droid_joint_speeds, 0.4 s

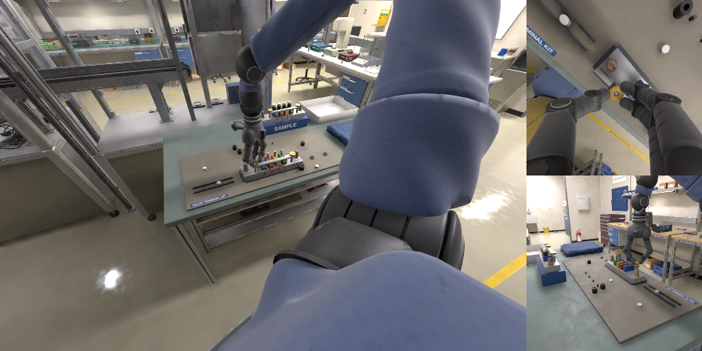R joints -18 134 1 131 -47 17 -141, 526 -477 106, 0 0 -100, 29 -96 0, 15, tips 0 -18 175, 15 18 177, -15 20 177. Torso joints 596. Base. Head -48 44. Camera 109 -68 585, 48 -53 -70, -74 -67 0

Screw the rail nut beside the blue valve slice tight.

[-0.01, -0.07, 0.06, -0.02, -0.09, 0.00, 1.27, 0.91, 0.000, -0.006, 0.005, 0.000, 0.004, 0.002, 0.000, 0.004, 0.002, 0.000, 0.000, 0.000, 0.000, 0.00, 0.00]
